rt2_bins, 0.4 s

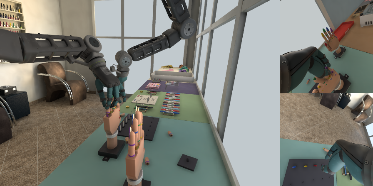R 190 -200 137, -38 -11 -92, 92 5 -39, 13, tips 15 27 124, 15 66 125, 7 44 74, -10 40 66. L -6 2 215, 0 0 -100, 98 22 0, 7, tips 15 -36 124, 25 -57 125, 6 -59 125, -10 -43 55. Camera -503 283 425, 72 -63 -28, -66 -75 2

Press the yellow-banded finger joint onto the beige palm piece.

0 184 98 74 144 66 90 220 128 128 128 128 128 128 128 128 128 128 128 128 128 128 128 128 128 128 255 128 128 128 128 128 128 128 128 128 128 128 128
